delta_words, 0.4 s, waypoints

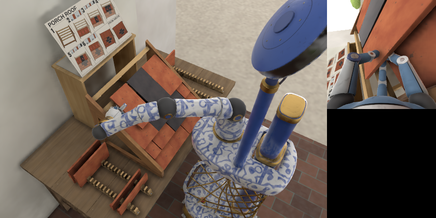R -231 1160 956, 28 38 88, -62 77 -13, 6, tips 0 -14 144, 3 8 146, -7 8 145. Base. Camera 2173, -1 78 63, 100 1 0

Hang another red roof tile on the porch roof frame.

R left 1 up 2 away 1 tipnear 1 tipleft 2 open 5t500497500i502501500m497502499 B500500500
